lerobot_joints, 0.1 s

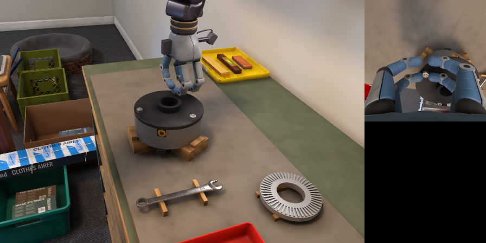R joints -26 34 83 0 64 105, 874 273 104, 0 0 -100, 18 -98 0, 9, tips 18 -12 131, 18 13 131, -18 14 130, -18 -13 131. Torso joints 293. Base. Camera 617 -377 483, 31 77 -56, 94 -35 4
{"j1.pos": -25.8, "j2.pos": 33.5, "j3.pos": 82.6, "j4.pos": 0.3, "j5.pos": 63.9, "j6.pos": 105.4, "grip.pos": 7, "thumb_x.pos": 18.4, "thumb_y.pos": -12.4, "thumb_z.pos": 130.7, "index_x.pos": 18.4, "index_y.pos": 12.6, "index_z.pos": 130.7, "middle_x.pos": -18.4, "middle_y.pos": 13.6, "middle_z.pos": 130.3, "ring_x.pos": -18.4, "ring_y.pos": -12.6, "ring_z.pos": 130.7, "t1.pos": 293.1, "forward.pos": 0.0, "left.pos": 0.0, "turn_left.pos": 0.0}

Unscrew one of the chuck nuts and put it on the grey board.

{"j1.pos": -25.6, "j2.pos": 33.3, "j3.pos": 83.0, "j4.pos": 0.3, "j5.pos": 63.6, "j6.pos": 115.1, "grip.pos": 1, "thumb_x.pos": 18.4, "thumb_y.pos": -8.4, "thumb_z.pos": 130.7, "index_x.pos": 18.4, "index_y.pos": 7.6, "index_z.pos": 130.7, "middle_x.pos": -18.4, "middle_y.pos": 8.6, "middle_z.pos": 130.3, "ring_x.pos": -18.4, "ring_y.pos": -7.6, "ring_z.pos": 130.7, "t1.pos": 293.1, "forward.pos": 0.0, "left.pos": 0.0, "turn_left.pos": 0.0}
